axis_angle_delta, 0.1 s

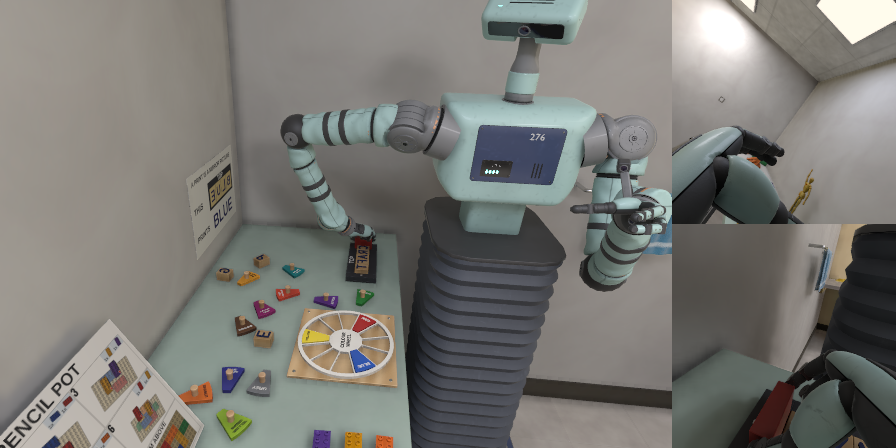R -238 -338 52, -60 2 -80, -1 100 3, 35, tips 13 9 104, 13 74 106, 5 38 52. L 455 8 480, 31 -95 4, -92 -31 -24, 81, tips 13 10 103, 18 -89 104, 3 -89 105. Base. Camera 1023 -324 710, -90 -8 -43, -10 99 3

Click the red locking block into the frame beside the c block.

right position: 0.1 0.2 -0.4; rotation: -0.97 -0.21 -0.07 1.1; gripper: 2.0; thumb: 0.0 1.7 -0.2; index: 0.1 -1.7 -0.1; middle: 0.0 0.0 0.0
left position: 0.0 0.0 0.0; rotation: -0.49 0.87 -0.02 0.1
base: 0.0 0.0 0.0
